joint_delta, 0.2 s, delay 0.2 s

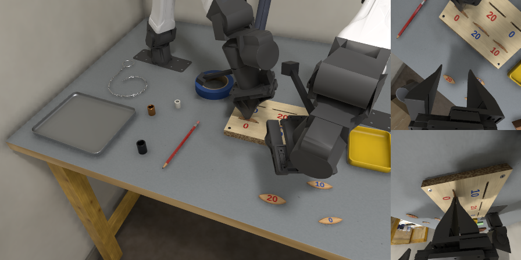R joints 63 21 100 39 77 -31, 228 70 35, -5 41 -91, -99 -12 0, 3. L joints 6 20 90 79 70 38, 342 188 110, -17 -33 -93, -57 80 -18, 59. Camera 793 268 568, -61 -38 -70, -49 87 -5

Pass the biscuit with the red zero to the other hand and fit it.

R498502505494497498497
